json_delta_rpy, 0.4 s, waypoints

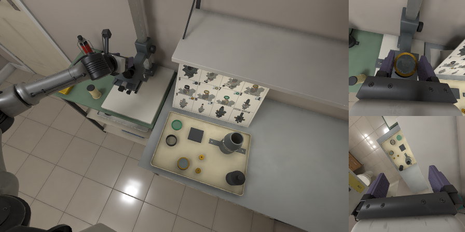R 554 18 711, 6 15 -99, 97 -23 2, 94. L 586 424 280, 79 6 -60, 8 -100 0, 54. Base. Head 24 66. Camera 214 24 817, 37 17 -91, 41 -91 0

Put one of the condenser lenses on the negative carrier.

{"right": {"position": {"x": -0.7, "y": -0.1, "z": 0.0}}, "left": {"position": {"x": -0.3, "y": 0.6, "z": -19.3}, "rotation": {"roll": 0.0, "pitch": -0.1, "yaw": 0.1}, "grip": 0.47}, "base": {"forward": -0.2, "left": 0.6, "turn_left": 0.0}}
